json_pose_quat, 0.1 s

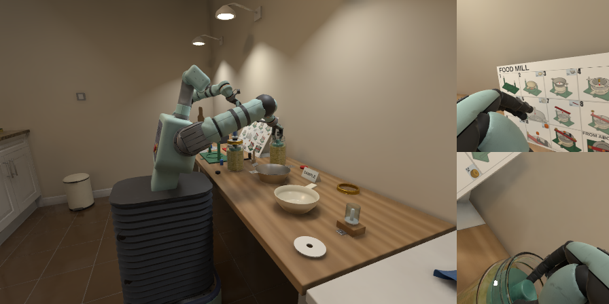R 653 38 956, 6 2 -100, 98 19 6, 14, tips 13 21 104, 13 58 105, 5 38 54. L 538 314 1101, 26 -22 -94, -66 -75 0, 81, tips 13 10 103, 18 -89 104, 3 -90 105. Base. Camera -50 -1026 1210, 33 91 -25, 94 -35 -2
{"right": {"position": [0.653, 0.038, 0.956], "rotation": [0.017, 0.635, 0.772, 0.027], "gripper": 0.014, "thumb": [0.013, 0.021, 0.104], "index": [0.013, 0.058, 0.105], "middle": [0.005, 0.038, 0.054]}, "left": {"position": [0.538, 0.314, 1.101], "rotation": [0.060, 0.922, -0.345, 0.165], "gripper": 0.081, "thumb": [0.013, 0.010, 0.103], "index": [0.018, -0.089, 0.104], "middle": [0.003, -0.090, 0.105]}, "base": [0.000, 0.000, 0.000]}

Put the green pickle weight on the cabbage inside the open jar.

{"right": {"position": [0.652, 0.038, 0.956], "gripper": 0.016, "thumb": [0.013, 0.018, 0.105], "index": [0.013, 0.057, 0.105], "middle": [0.005, 0.037, 0.054]}, "left": {"rotation": [0.059, 0.922, -0.345, 0.165], "middle": [0.003, -0.089, 0.105]}}
